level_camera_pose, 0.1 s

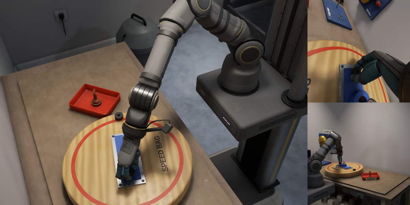R -83 796 534, 0 100 0, -51 0 -86, 21, tips 12 21 104, 18 54 105, 3 54 105. Base. Camera 1752, -2 70 71, 100 2 0
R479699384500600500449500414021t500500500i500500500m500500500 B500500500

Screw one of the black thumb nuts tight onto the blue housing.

R479699384500600500427500431006t501508498i499496499m500497499
